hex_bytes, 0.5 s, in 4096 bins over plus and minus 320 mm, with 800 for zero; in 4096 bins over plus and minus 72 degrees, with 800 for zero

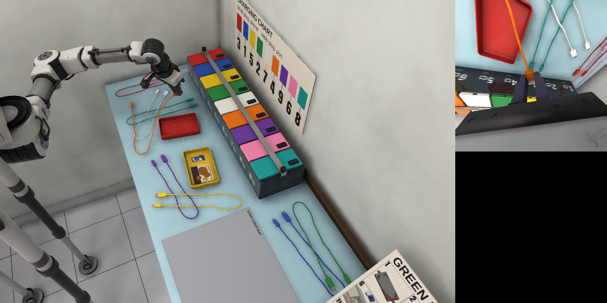R -196 874 1010, 22 95 24, -76 1 64, 15. Base. Camera 1799, 0 78 63, 100 1 0

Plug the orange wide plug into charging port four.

7C868E9BA8DC800A76FF2800800800
